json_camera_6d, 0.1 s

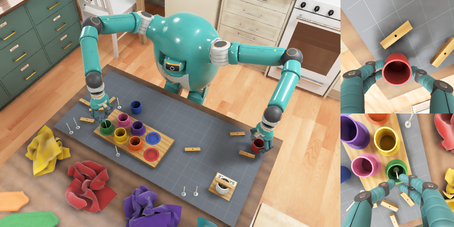R -320 19 1350, 0 68 73, -72 51 -47, 6, tips 0 -12 145, 12 11 146, -12 10 146. L 422 145 1342, 0 61 80, -49 -69 53, 51, tips 0 35 146, 12 -33 147, -12 -34 147. Base. Camera 1207, 1 -61 -79
{"right": {"position": [-0.320, 0.019, 1.350], "rotation": [0.694, 0.531, -0.487, -0.720, 0.508, -0.473], "gripper": 0.006, "thumb": [0.000, -0.012, 0.145], "index": [0.012, 0.011, 0.146], "middle": [-0.012, 0.010, 0.146]}, "left": {"position": [0.422, 0.145, 1.342], "rotation": [-0.872, 0.388, -0.299, -0.490, -0.694, 0.527], "gripper": 0.051, "thumb": [0.000, 0.035, 0.146], "index": [0.012, -0.033, 0.147], "middle": [-0.012, -0.034, 0.147]}, "base": [0.000, 0.000, 0.000]}

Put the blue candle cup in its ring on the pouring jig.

{"right": {"position": [-0.298, -0.005, 1.352], "rotation": [0.727, 0.513, -0.457, -0.687, 0.543, -0.483], "gripper": 0.011, "thumb": [0.000, -0.018, 0.145], "index": [0.012, 0.016, 0.147], "middle": [-0.012, 0.016, 0.146]}, "left": {"position": [0.393, 0.135, 1.324], "rotation": [-0.873, 0.393, -0.291, -0.488, -0.694, 0.529], "gripper": 0.035, "thumb": [0.000, 0.029, 0.144], "index": [0.012, -0.031, 0.146], "middle": [-0.012, -0.030, 0.146]}, "base": [0.000, 0.000, 0.000]}
